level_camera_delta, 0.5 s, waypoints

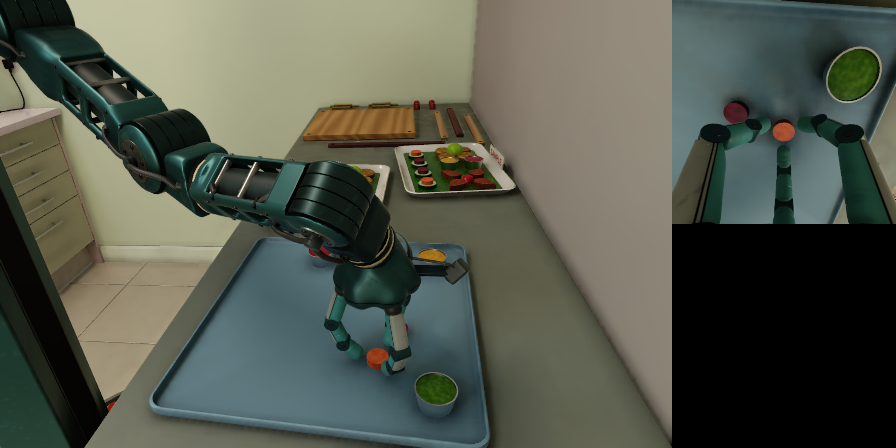R 28 402 429, 0 100 0, -61 0 -79, 38, tips 0 -27 152, 23 13 152, -23 14 152. Base. Camera 427, -3 46 89, 100 6 0

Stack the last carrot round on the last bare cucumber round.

R500506500500500500486t500509500i494497500m506497500 B500500500
